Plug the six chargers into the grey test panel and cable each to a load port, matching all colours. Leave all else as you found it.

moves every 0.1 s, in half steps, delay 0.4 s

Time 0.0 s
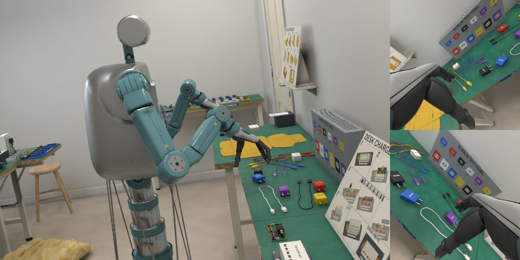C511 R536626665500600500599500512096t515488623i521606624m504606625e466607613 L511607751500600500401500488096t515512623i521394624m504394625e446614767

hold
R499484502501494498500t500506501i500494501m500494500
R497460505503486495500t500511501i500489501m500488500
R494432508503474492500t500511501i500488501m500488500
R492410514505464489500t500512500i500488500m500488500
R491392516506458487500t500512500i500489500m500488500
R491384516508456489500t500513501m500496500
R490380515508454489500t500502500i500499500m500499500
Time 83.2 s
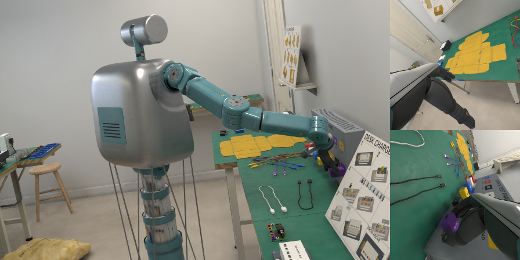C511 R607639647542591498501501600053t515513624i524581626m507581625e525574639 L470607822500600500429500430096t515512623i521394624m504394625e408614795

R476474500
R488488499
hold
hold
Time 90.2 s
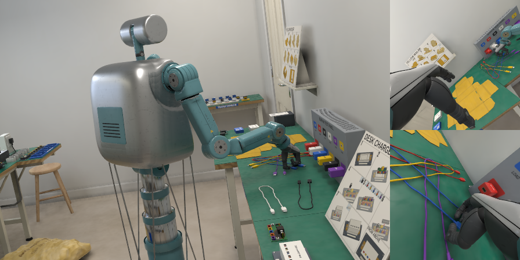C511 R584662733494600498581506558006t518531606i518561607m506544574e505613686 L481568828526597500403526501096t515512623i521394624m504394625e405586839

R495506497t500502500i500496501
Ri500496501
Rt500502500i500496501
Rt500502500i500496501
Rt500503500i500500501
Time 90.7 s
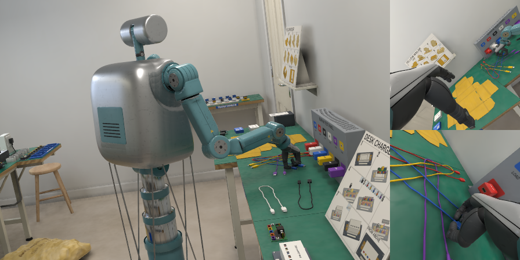C511 R584662734494600498581506558000t518536607i518558607m506544574e505613686 L481568828526597500403526501096t515512623i521394624m504394625e405586839

Rt500501499i500499500
R498504496t501504497i501496498m500500499
R503492492m500500497
R506476487
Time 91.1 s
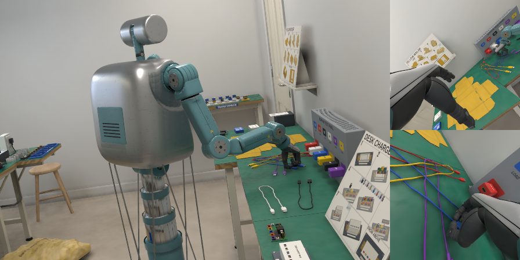C511 R584662733494600498581506558000t518537607i519555608m506544574e505613686 L481568828526597500403526501096t515512623i521394624m504394625e405586839

R510464485t500504498i500496498m500500497
R509468487t500505498i500495498m500500497
R506480492t500505497i501495497m500500497
R502492497t500506497i501494497m500500497
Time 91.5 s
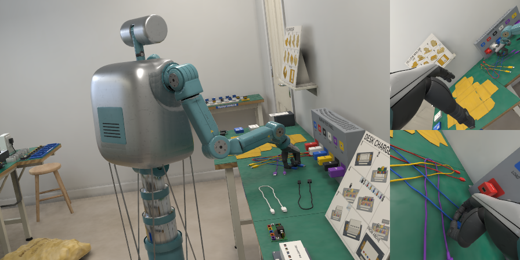C511 R584661733493600497581507558000t518538606i519554607m506544573e505613686 L481568828526597500403526501096t515512623i521394624m504394625e405586839

Rt501507496i502493496m500500497
Rt501506497i501494496m500500497
R501496498t500503499i500497498
R505478493m500501500
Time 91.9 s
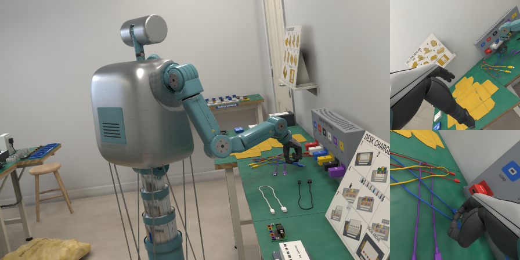C511 R585655730493600497581507558000t518538606i519553608m506544569e507612684 L481568828526597500403526501096t515512623i521394624m504394625e405586839

R511454488m500500502
R517428480m500500503
R521410478501494498500
R521410498506476499500m500500502
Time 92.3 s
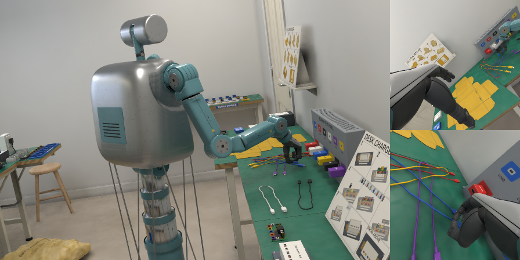C511 R585655730493600497581507558000t518539606i519553608m506544566e507612684 L481568828526597500403526501096t515512623i521394624m504394625e405586839

R519424521508458499500e554474496
R516444536512450496500
R513460541514446498500
R511466544514446498500
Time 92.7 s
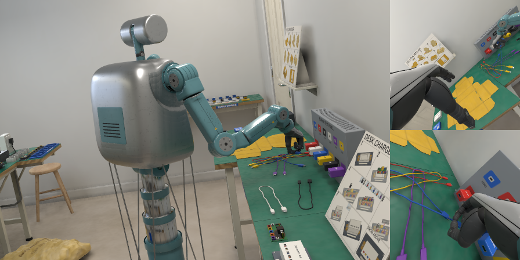C511 R588641726494600498580506559000t517539606i519554608m506544568e512610681 L481568828526597500403526501096t515512623i521394624m504394625e405586839

R512466545514446498500
R516470543512450496500
R524474539512454496500
R535482530510464497500
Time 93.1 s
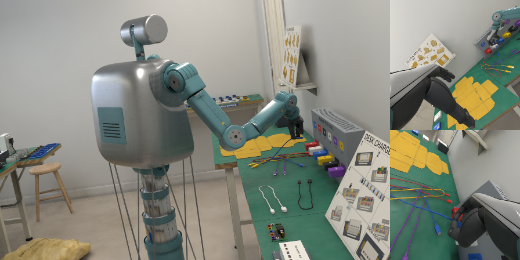C511 R592628733496600504556500583000t517539606i519554608m506544569e523604681 L481568828526597500403526501096t515512623i521394624m504394625e405586839

R547490521507474497500
R546498511503486500500
R538502502
R523502499
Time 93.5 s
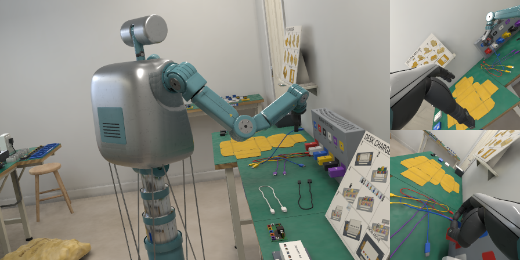C511 R595622742495599511522490597000t517539606i519554608m506544569e534597685 L481568828526597500403526501096t515512623i521394624m504394625e405586839

hold
hold
hold
R503500500
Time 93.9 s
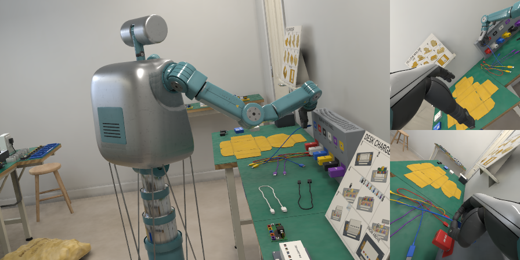C511 R604621745494599513510487599000t517539606i519554608m506544569e543587692 L481568828526597500403526501096t515512623i521394624m504394625e405586839

R506500499502500501500
R508500499
R508500499
R507500500
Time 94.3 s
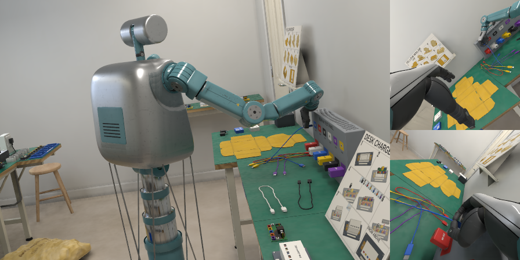C511 R606621745494599513510487599000t517539606i519554608m506544569e543587692 L481568828526597500403526501096t515512623i521394624m504394625e405586839

R506500499m500500501
R507498500
R508498499
R511498498500500490500
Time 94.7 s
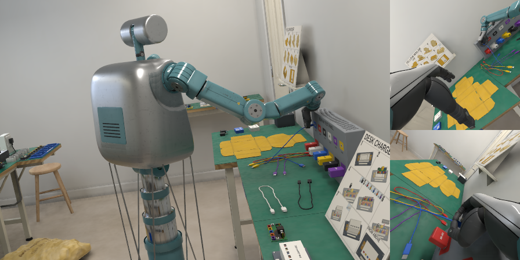C511 R607621745494599514510487599000t518539606i519554608m506544569e544585693 L481568828526597500403526501096t515512623i521394624m504394625e405586839

R512496496499500480500
R515496496500502476500
R518494495502502477500
R521494495502502484500
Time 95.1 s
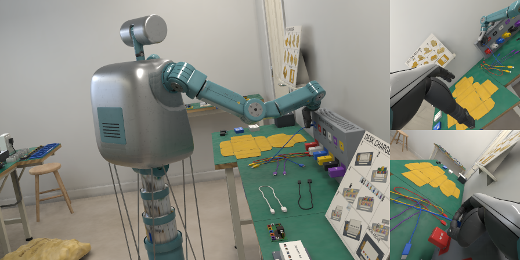C511 R607621745494599514510487599000t519539606i519554608m506544570e545584693 L480568828526597500403526501096t515512623i521394624m504394625e405586839

R523494494
R526494494
R529492494t499505497i501495497m500500499
hold
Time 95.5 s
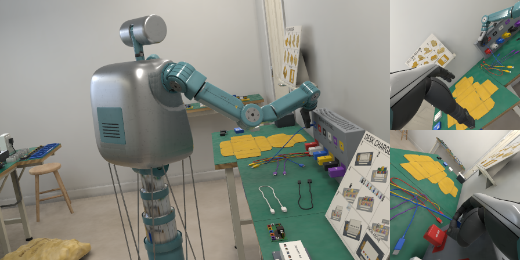C511 R608621745509599514507486599000t520539606i519554608m506544570e541589690 L480568828526597500403526501096t515512623i521394624m504394625e405586839

R527490492
R521492495t498507497i501494496m500500499
R515494496
R512494496t498508496i501493495m500500498
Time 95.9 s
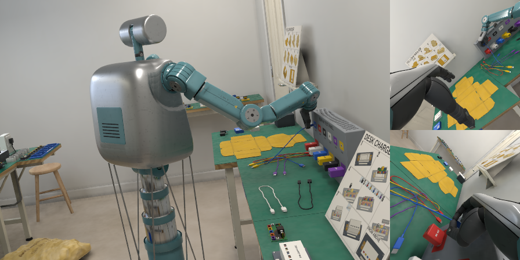C511 R608621745510599514507486599000t520538606i519553608m506544569e541589690 L480567828526597500403526501096t515512623i521394624m504394625e405586839

hold
Rt499506497i502493496
R515496496t499503499i501496498
Rt498503499m500500501
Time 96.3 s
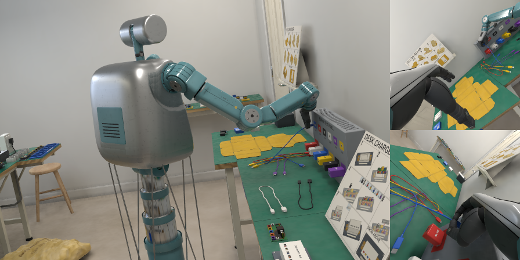C511 R608621745511598514507486599000t520539606i519553608m507544568e541590690 L480568828526597500403526501096t515512623i521394624m504394625e405586839

R508496499
R506498499m500500502
R501500498500500500500
R498500499
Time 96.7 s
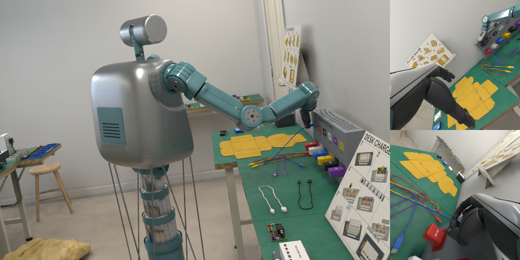C511 R608621745510598514507485599000t520539606i520553608m507544567e541590690 L480568828526597500403526501096t515512623i521394624m504394625e405586839

R494500501t499505498i501495497
R492500501
Rt500506497i501494496m500500499
Rt500507497i501493496m500500498
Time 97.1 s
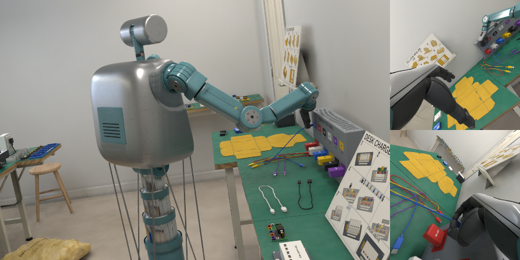C511 R608621745511598514507485599000t519539606i519554608m507544569e540591689 L481568828526597500403526501096t515512623i521394624m504394625e405586839

Rt500506497m500500497
Rm500500497
Rm500500497
hold
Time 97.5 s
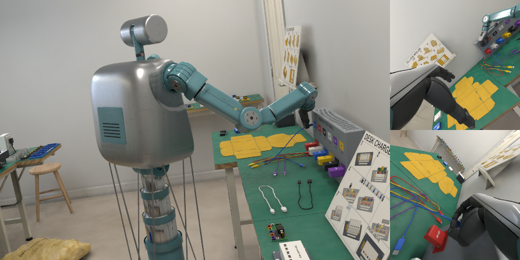C511 R607621745511598514507485599000t518539606i520554608m507544569e539591689 L481568828526597500403526501096t515512623i521394624m504394625e405586839

R498500499499500504500
R500500497500500507500m500501498
R500500497501500506500
R500498500501500506500
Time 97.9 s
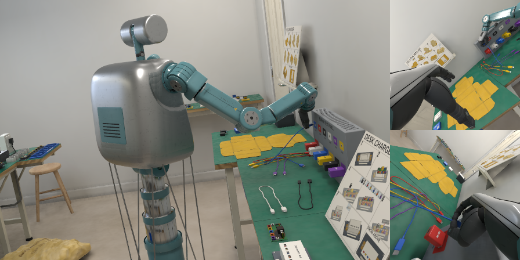C511 R607621745511598514507485599000t518539606i520553608m507544565e539591689 L481568828526597500403526501096t515512623i521394624m504394625e405586839

R498500499500500507500
R500500497500500507500
R500500497501500506500
R500498500501500506500
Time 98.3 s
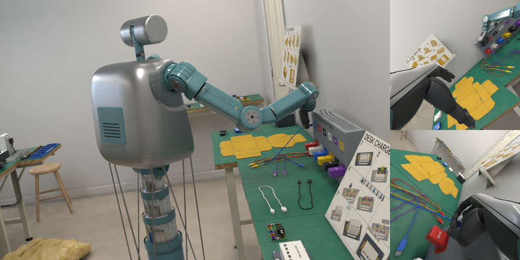C511 R606621745507599514508485599000t518539606i520553608m507545563e540591689 L481568828526597500403526501096t515512623i521394624m504394625e405586839

R500498500500500507500
hold
R500500497499500504500
R501500498501500506500
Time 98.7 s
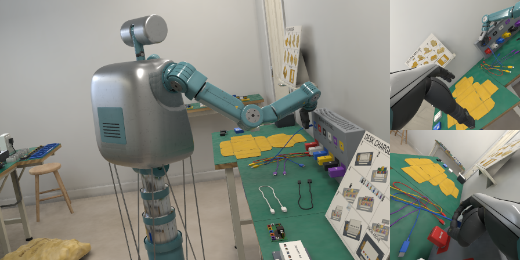C511 R606621744502599514509485599000t518539606i520553608m507545563e541589690 L481568828526597500403526501096t515512623i521394624m504394625e405586839

R504500498500500507500
hold
hold
hold
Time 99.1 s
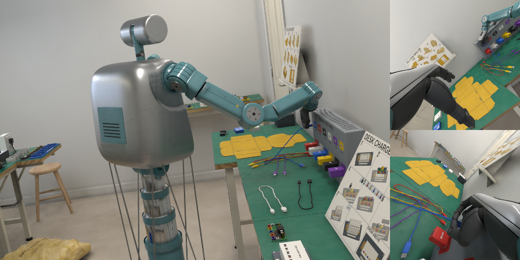C511 R606621744498599514509486599000t518539606i520553608m507545563e542588690 L481568828526597500403526501096t515512623i521394624m504394625e405586839

R502500501
R503500502500500503500
R503500502
R504502501500500503500
R504502501
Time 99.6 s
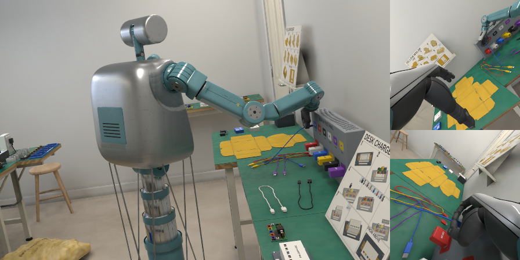C511 R606621744495599514510486599000t518539606i520553608m507545563e543586691 L481568828526597500403526501096t515512623i521394624m504394625e405586839

R507500500
hold
R508498499t500507496i500493495
R508498499t500508496i500492495
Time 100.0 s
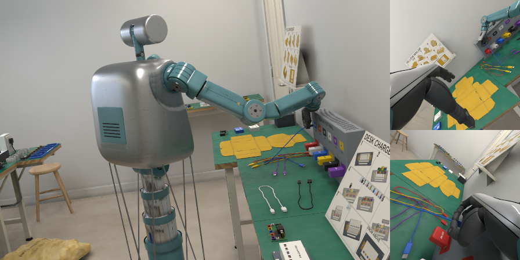C511 R607621744494599514510486599000t518539606i520553608m507545563e544585692 L481568828526597500403526501096t515512623i521394624m504394625e405586839

R510498500t500508495m500500501
Rt501509495i502491494
Ri502490494
R510498497t500510494m500500501
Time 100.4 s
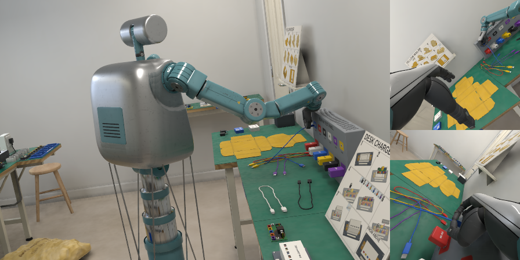C511 R608621744493599514510486599000t518539606i519553608m507545563e545584693 L480568828526597500403526501096t515512623i521394624m504394625e405586839

Rt500511494i502489493m500500501
hold
Rt500512493i501488492
R511496498500502493500
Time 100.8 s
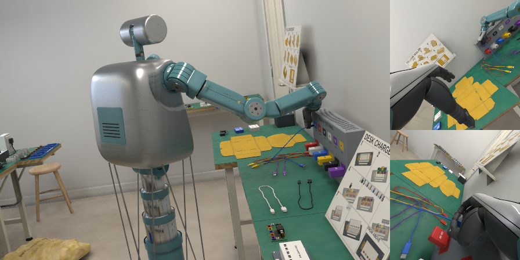C511 R608621744493599514509486599000t519539606i520553608m507545563e545584693 L480568828526597500403526501096t515512623i521394624m504394625e405586839

R514494498500502486500t501513492
R514492498499500480500t501514492i502487491m500500499
R517490497501500478500
R520492497500502483500
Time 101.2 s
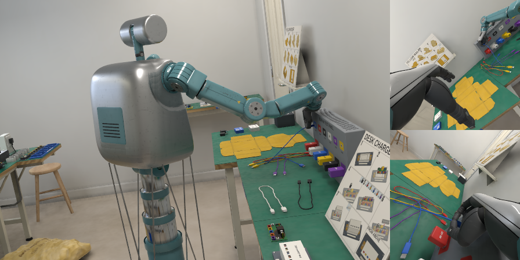C511 R608621744494599514509486599000t519539606i520553608m507545564e545584693 L480568828526597500403526501096t515512623i521394624m504394625e405586839

R521492495501502488500t500514491i503486489
R519494494500502493500
R525494493
hold
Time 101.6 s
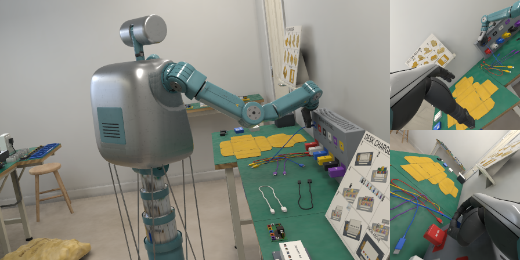C511 R609620744507599514507486599000t519540606i519553609m507545564e543587691 L480568828526597500403526501096t515512623i521394624m504394625e405586839

hold
R519494494
R511496495
R510498497
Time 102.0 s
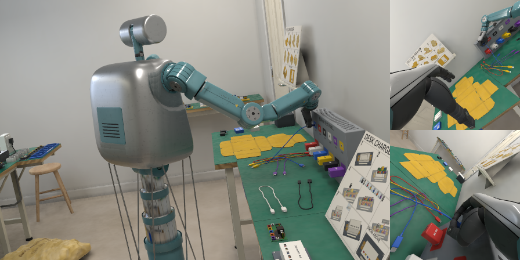C511 R610620745509599514506486599000t520539606i519553609m507545563e542588690 L480567828526597500403526501096t515512623i521394624m504394625e405586839

R510498497
hold
hold
R513496495
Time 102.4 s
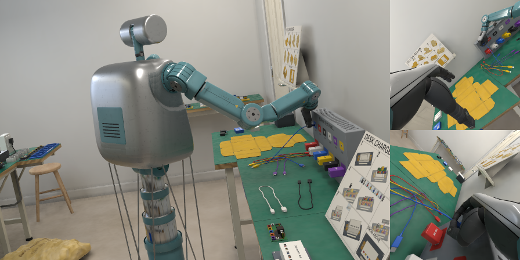C511 R609620745510599514507486599000t519540606i519553609m507545563e542588690 L480568828526597500403526501096t515512623i521394624m504394625e405586839

R516494494
R521494495
R523494494
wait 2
R515496496
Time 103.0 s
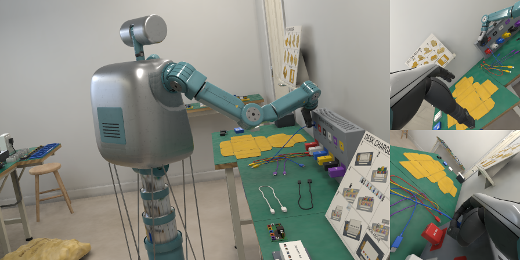C511 R609620745510599514507486599000t519539606i519553609m507545563e542588690 L480568828526597500403526501096t515512623i521394624m504394625e405586839

R508498499
hold
R508498499
hold
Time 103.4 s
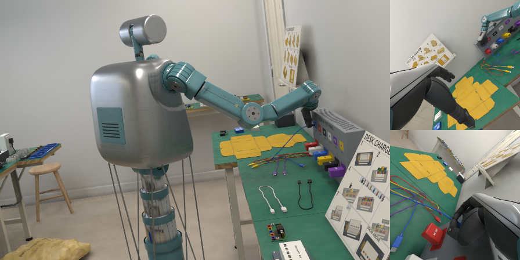C511 R610620745509599514506486599000t520539606i519553609m507545563e542588690 L480568828526597500403526501096t515512623i521394624m504394625e405586839

hold
Rt500512493i503488491
Rt499503497i501498495m500501503
Rt498492501i499509499m500499504
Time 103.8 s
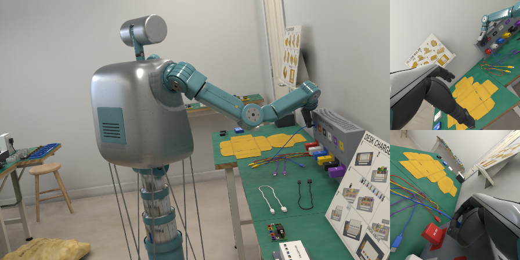C511 R609620745510599514507485599000t519539606i519553609m507545563e542589690 L480568828526597500403526501096t515512623i521394624m504394625e405586839

Rt498488501i498513499m500499509
Rt498486502i498513500
Rt499492500i498512501m500500506
Rt500498500i500503501
hold
R486494500i500498500
